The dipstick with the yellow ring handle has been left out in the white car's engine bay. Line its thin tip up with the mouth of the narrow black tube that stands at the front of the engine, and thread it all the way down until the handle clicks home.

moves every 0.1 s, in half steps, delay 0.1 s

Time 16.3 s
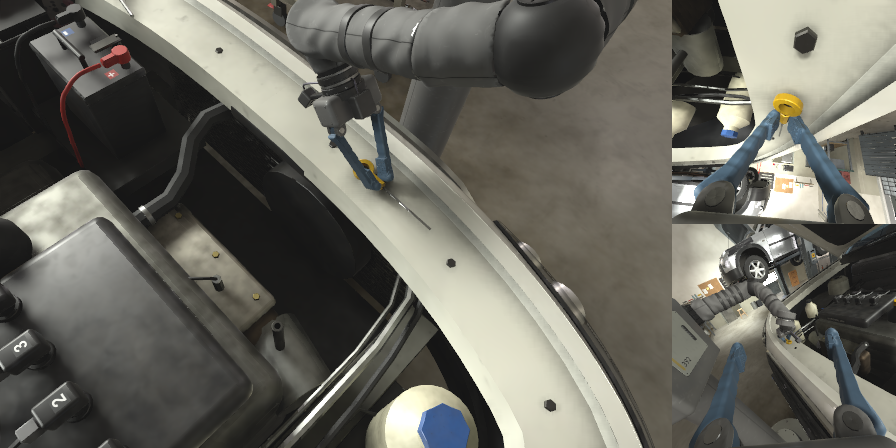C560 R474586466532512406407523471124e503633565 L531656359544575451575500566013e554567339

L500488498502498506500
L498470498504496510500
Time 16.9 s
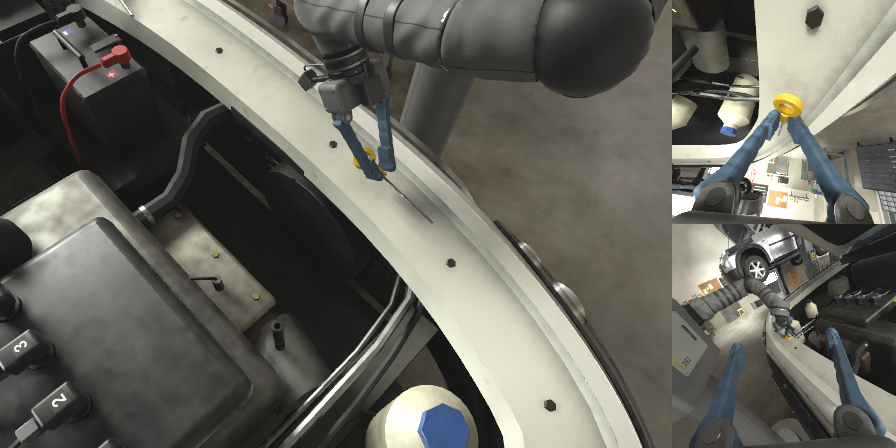C560 R474586466532512406407523471124e503633565 L530644358535583458572505570013e564560333

L476432466520484538500e607488453
L469456456520484538500
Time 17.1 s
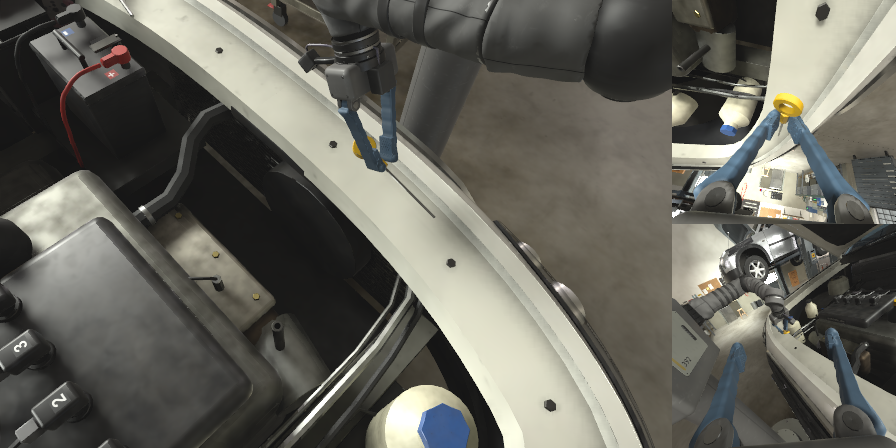C560 R474586466532512406407523471124e503633565 L528638356528589464568508573013e573558329

L465476446521484540500
L461486442521484540500
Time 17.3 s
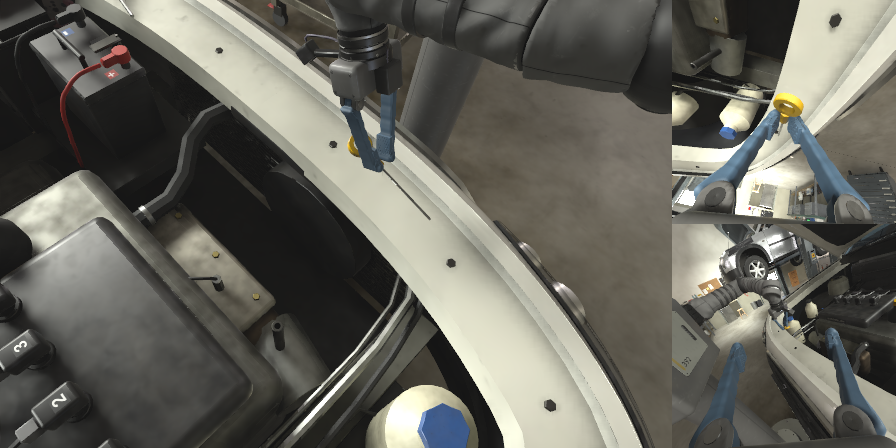C560 R474586466532512406407523471124e503633565 L525636352520593470564511576013e581559326

L459490437521482542500
L459492437521482544500
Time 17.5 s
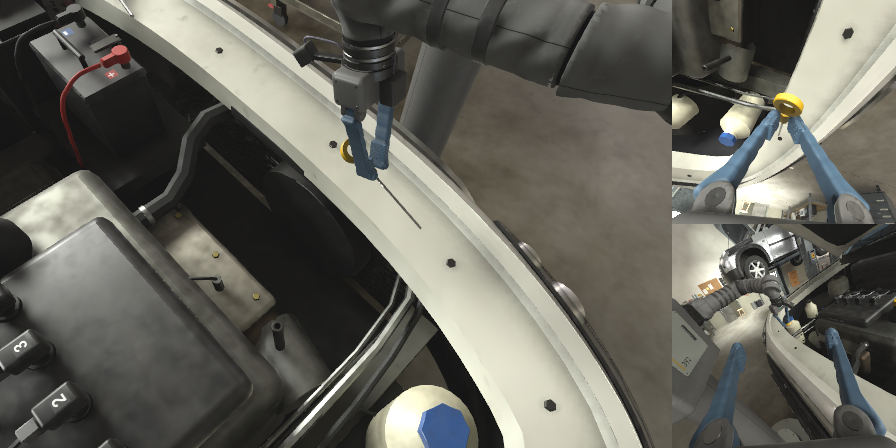C560 R474586466532512406407523471124e503633565 L522635348511597477559512580013e589562324

L459492435519482544500
L459490437519484544500
